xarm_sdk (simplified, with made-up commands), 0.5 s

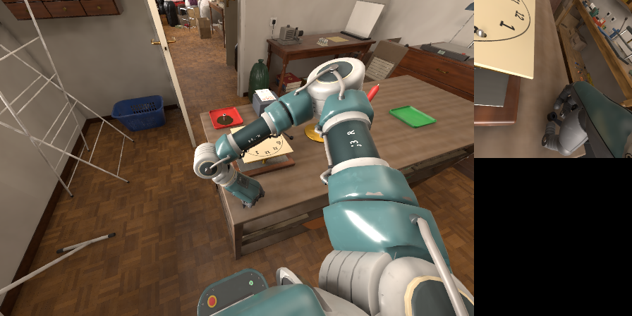R 346 -143 850, -1 0 -100, -51 -86 0, 15, tips 17 26 107, 17 68 108, 6 44 74, -10 40 66, -22 39 60. Base. Head -20 50. Camera 126 -29 1356, 60 -22 -77, -34 -94 0
arm.set_servo_cartesian([345.6, -143.1, 850.1, 179.8, 0.3, -30.8])
arm.set_gripper_position(130)
arm.move_thumb(16.8, 26.3, 106.7)
arm.move_index(17.3, 67.9, 107.6)
arm.move_middle(6.1, 43.9, 74.4)
arm.move_ring(-9.7, 40.2, 66.5)
arm.move_little(-21.5, 38.8, 60.0)
base.move(0.0, 0.0, 0.0)
head.move(-19.9, 50.1)

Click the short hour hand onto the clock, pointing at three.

arm.set_servo_cartesian([345.4, -142.7, 846.5, 179.9, 0.3, -30.8])
arm.set_gripper_position(138)
arm.move_thumb(16.9, 26.2, 106.7)
arm.move_index(17.3, 68.8, 108.8)
arm.move_middle(6.1, 44.0, 74.4)
arm.move_little(-21.3, 38.9, 60.1)
